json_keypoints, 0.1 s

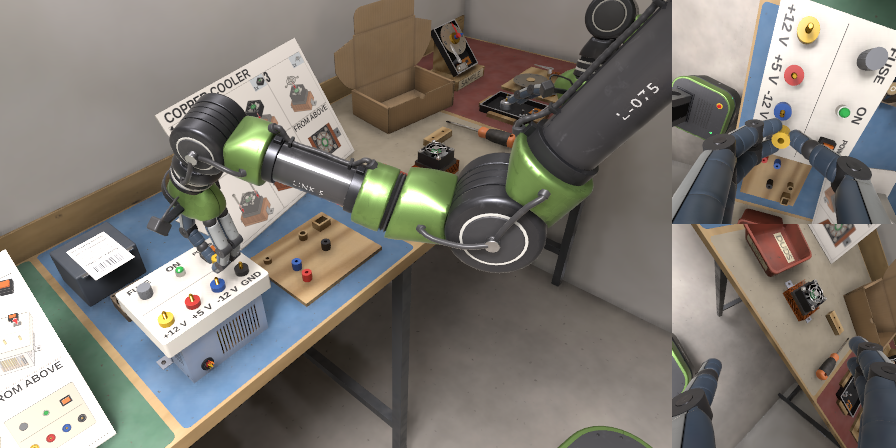R 491 -79 172, 57 14 -81, 80 -30 51, 126, tips 0 -75 146, 12 74 147, -12 74 147. L 554 558 166, -5 -3 -100, 93 37 -6, 6, tips 0 12 145, 12 -11 147, -12 -11 147. Base. Camera -64 722 703, 66 -41 -63, -57 -82 -7
{"right": {"points": [422.5, -96.6, 269.5, 432.2, -57.2, 135.0, 549.6, -101.2, 210.0], "thumb": [0.0, -74.9, 145.6], "index": [11.5, 73.7, 146.7], "middle": [-11.5, 73.7, 146.7]}, "left": {"points": [560.4, 561.7, 285.7, 566.4, 562.9, 165.2, 542.4, 553.4, 166.7], "thumb": [0.0, 12.2, 144.8], "index": [11.5, -10.5, 146.6], "middle": [-11.5, -11.0, 146.6]}, "base": [0.0, 0.0, 0.000]}

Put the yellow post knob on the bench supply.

{"right": {"points": [422.6, -96.5, 269.5, 432.2, -57.3, 135.0, 549.7, -101.2, 209.9], "index": [11.5, 73.6, 146.8], "middle": [-11.5, 73.6, 146.8]}, "left": {"points": [545.1, 625.6, 289.4, 548.4, 627.4, 169.0, 530.6, 618.4, 170.1], "thumb": [0.0, 0.1, 139.7], "index": [11.5, -1.0, 143.0], "middle": [-11.5, -1.3, 143.1]}, "base": [0.2, 0.1, 0.000]}
